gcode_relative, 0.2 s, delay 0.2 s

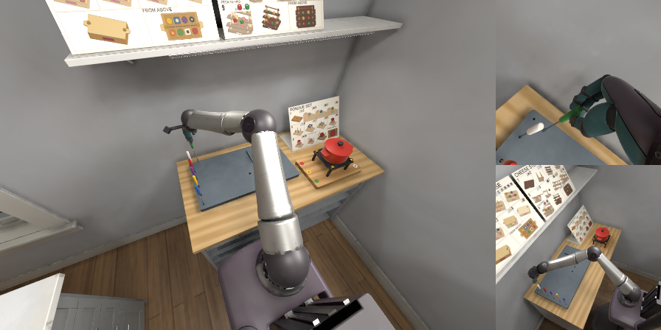R 768 138 243, 6 1 -100, 99 13 6, 2, tips 15 38 124, 24 59 126, 6 50 124, -10 38 59, -21 40 54. Base. Camera 16 124 832, 60 -26 -76, -39 -92 0

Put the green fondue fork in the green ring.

G91 G1 X-25.7 Y-41.0 Z4.4 A0.0 B-0.2 C-4.3 S0.0
